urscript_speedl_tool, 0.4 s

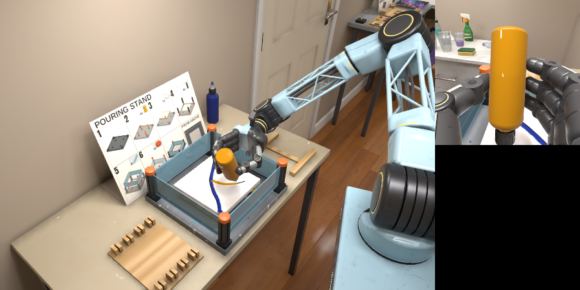R 36 715 807, -49 7 -87, -87 0 50, 44, tips 0 -35 176, 30 33 178, 0 33 178, -30 31 177. Base. Camera 897, 0 62 78, 100 0 0

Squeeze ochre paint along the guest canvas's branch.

speedl(in_tool([-0.003, -0.031, -0.036, 0.00, 0.00, 0.00]), a=5)
rq_move(206)
set_thumb([0.000, 0.000, 0.000])
set_index([0.000, 0.000, 0.000])
set_middle([0.000, 0.000, 0.000])
set_ring([0.000, 0.000, 0.000])
set_base([0.000, 0.000, 0.000])
